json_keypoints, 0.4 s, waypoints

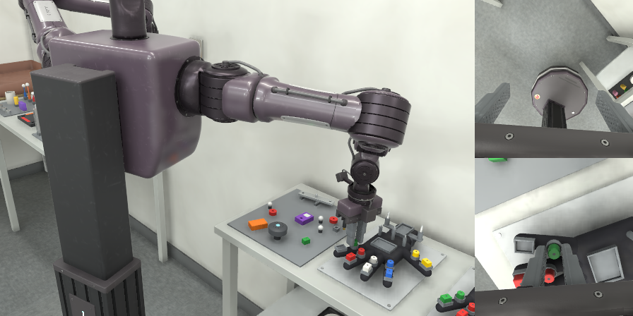R 343 -458 69, 0 0 -100, 85 -53 0, 20. L 424 287 314, 0 0 -100, 39 -92 0, 110. Base. Camera -679 -684 747, 79 45 -41, 50 -87 1
{"right": {"points": [342.6, -458.1, 189.2, 326.1, -447.5, 69.2, 359.5, -468.6, 69.3]}, "left": {"points": [423.8, 287.2, 434.5, 448.8, 226.8, 314.7, 398.3, 346.6, 314.3]}, "base": [0.0, 0.0, 0.000]}

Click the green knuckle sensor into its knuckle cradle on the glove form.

{"right": {"points": [342.3, -458.5, 194.3, 322.1, -445.5, 74.3, 363.1, -471.4, 74.4]}, "left": {"points": [424.4, 286.4, 434.7, 449.4, 226.0, 315.0, 398.9, 345.7, 314.5]}, "base": [0.1, 0.0, 0.000]}
